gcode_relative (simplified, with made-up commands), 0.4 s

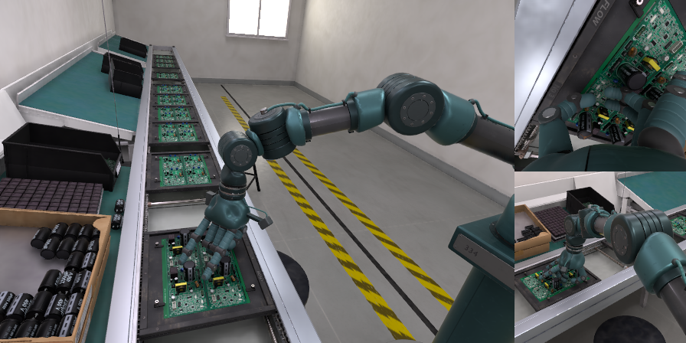R 761 -253 64, 10 11 -99, 85 51 14, 12, tips 0 -16 129, 35 103 129, 12 14 131, -12 14 131, -35 103 129. Camera 958 267 562, -40 -80 -45, -91 41 9

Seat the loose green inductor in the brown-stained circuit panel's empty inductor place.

G91 G1 X-6.1 Y-0.9 Z2.6 A4.2 B0.2 C0.0 S13.8
M100 (thumb) 0.0 1.2 -0.5
